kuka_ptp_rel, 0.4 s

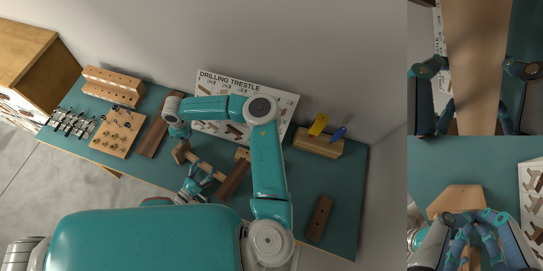R joints 91 28 -91 88 -85 72 -20, 447 -42 161, 0 0 -100, 11 -99 0, 7, tips 0 -9 123, 10 0 123, 0 11 123, -10 0 123. L joints -1 -1 -59 87 -101 -19 145, 340 -128 72, 77 -64 1, -45 -54 -71, 78, tips 0 48 123, 44 0 123, 0 -43 122, -49 0 122. Torso joints 569. Base. Camera 28 -166 1025, 44 4 -90, -4 -100 -7

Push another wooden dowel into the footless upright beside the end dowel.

R: PTP_REL {A1 0.87, A2 0.83, A3 0.65, A4 0.77, A5 0.80, A6 0.84, A7 0.01}
R: GRIP(49.9)
R: SET_thumb({thumb_x 0.0, thumb_y -24.5, thumb_z 0.2})
R: SET_index({index_x 25.5, index_y 0.0, index_z -0.3})
R: SET_middle({middle_x 0.0, middle_y 23.9, middle_z 0.1})
R: SET_ring({ring_x -23.8, ring_y 0.0, ring_z 0.1})
L: GRIP(62.6)
